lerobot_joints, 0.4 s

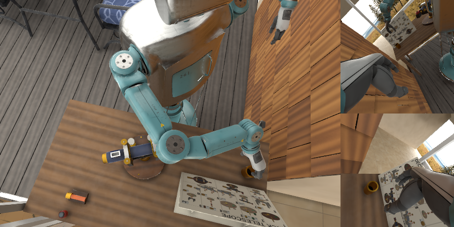R joints 89 11 -99 84 49 -77 89, 552 -14 228, -1 0 -100, 99 -13 -1, 72, tips 15 3 125, 24 91 125, 6 90 125. L joints 67 140 -85 129 138 -50 -73, 172 460 305, 0 0 -100, -77 64 0, 33, tips 15 -14 124, 15 -80 125, 6 -44 74. Torso joints 402. Base. Camera 432 -361 1122, -26 22 -94, 59 81 2
{"right_j1.pos": 89.1, "right_j2.pos": 10.7, "right_j3.pos": -98.8, "right_j4.pos": 83.8, "right_j5.pos": 49.3, "right_j6.pos": -76.9, "right_j7.pos": 88.7, "right_grip.pos": 75, "right_thumb_x.pos": 15.0, "right_thumb_y.pos": 3.4, "right_thumb_z.pos": 124.6, "right_index_x.pos": 23.6, "right_index_y.pos": 90.7, "right_index_z.pos": 125.1, "right_middle_x.pos": 6.4, "right_middle_y.pos": 90.4, "right_middle_z.pos": 125.4, "left_j1.pos": 66.5, "left_j2.pos": 140.4, "left_j3.pos": -84.8, "left_j4.pos": 128.8, "left_j5.pos": 137.7, "left_j6.pos": -49.5, "left_j7.pos": -73.2, "left_grip.pos": 35, "left_thumb_x.pos": 15.2, "left_thumb_y.pos": -13.7, "left_thumb_z.pos": 124.0, "left_index_x.pos": 15.5, "left_index_y.pos": -80.1, "left_index_z.pos": 125.4, "left_middle_x.pos": 6.4, "left_middle_y.pos": -43.8, "left_middle_z.pos": 74.3, "t1.pos": 402.3, "forward.pos": 0.0, "left.pos": 0.0, "turn_left.pos": 0.0}

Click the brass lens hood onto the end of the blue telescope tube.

{"right_j1.pos": 89.1, "right_j2.pos": 10.9, "right_j3.pos": -98.8, "right_j4.pos": 84.0, "right_j5.pos": 49.2, "right_j6.pos": -76.8, "right_j7.pos": 88.8, "right_grip.pos": 75, "right_thumb_x.pos": 15.2, "right_thumb_y.pos": 3.2, "right_thumb_z.pos": 124.6, "right_index_x.pos": 23.5, "right_index_y.pos": 90.9, "right_index_z.pos": 125.9, "right_middle_x.pos": 6.5, "right_middle_y.pos": 90.6, "right_middle_z.pos": 125.4, "left_j1.pos": 66.4, "left_j2.pos": 140.4, "left_j3.pos": -84.7, "left_j4.pos": 128.9, "left_j5.pos": 137.6, "left_j6.pos": -49.5, "left_j7.pos": -73.1, "left_grip.pos": 35, "left_thumb_x.pos": 15.4, "left_thumb_y.pos": -13.7, "left_thumb_z.pos": 124.0, "left_index_x.pos": 15.6, "left_index_y.pos": -79.9, "left_index_z.pos": 125.4, "left_middle_x.pos": 6.5, "left_middle_y.pos": -43.8, "left_middle_z.pos": 74.4, "t1.pos": 402.3, "forward.pos": 15.9, "left.pos": 0.2, "turn_left.pos": 5.1}
